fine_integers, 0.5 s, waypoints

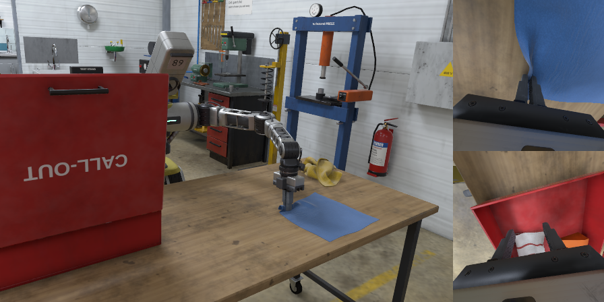R 317 -321 166, 20 -3 -98, 98 2 20, 57. L 605 238 15, 9 0 -100, 100 1 9, 5. Base. Camera 1470 -650 573, -78 55 -28, 56 83 5
31747,-32128,16642,20831,21179,1791,5712,60456,23824,1521,21651,21883,934,550,0,0,0

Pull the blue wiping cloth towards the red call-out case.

31798,-32120,16620,20835,21183,1781,5712,60631,23887,1483,21558,21975,941,0,-2,15,6
